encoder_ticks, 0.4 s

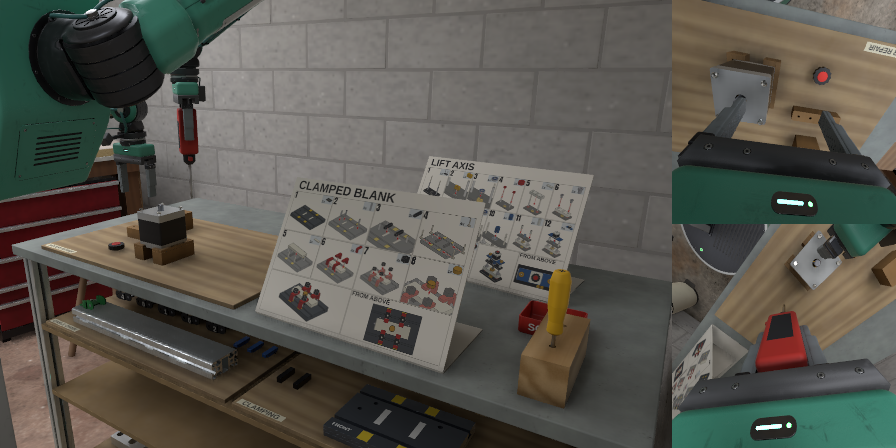R joints 121 17 -120 106 -63 65 -60, 515 -24 341, -2 0 -100, 71 70 -1, 42. L joints 87 40 -104 111 -98 76 -118, 526 157 187, 0 0 -100, 18 98 0, 99. Torso joints 806. Base. Camera -552 -855 490, 89 37 -28, 39 -92 0
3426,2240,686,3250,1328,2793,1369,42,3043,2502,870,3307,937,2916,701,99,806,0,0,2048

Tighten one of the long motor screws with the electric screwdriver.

3377,2131,708,3103,1347,2811,1347,28,3059,2639,856,3334,936,2912,596,99,806,0,0,2048
